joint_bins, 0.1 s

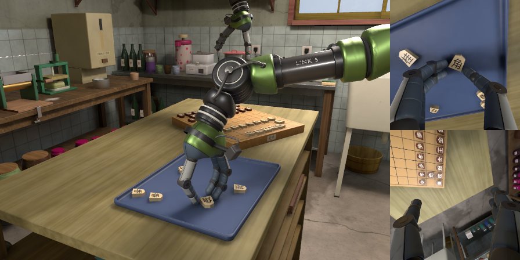R joints -1 56 31 5 -110 7, 744 -199 250, 26 0 -96, 96 -11 26, 126, tips 0 -75 146, 12 74 147, -12 74 147. L joints 26 -2 81 -36 -55 -115, 421 440 21, 1 0 -100, 26 97 0, 29, tips 0 23 145, 12 -22 146, -12 -22 147. Torso joints 805. Base. Camera 81 911 349, 58 -75 -31, -79 -61 -1

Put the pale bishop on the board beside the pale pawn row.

128 128 128 128 128 128 255 128 128 128 128 128 128 128 128 128 127 128 127 127 127 131 39 128 128 128 128 128 128 128 128 128 128 128 128 128
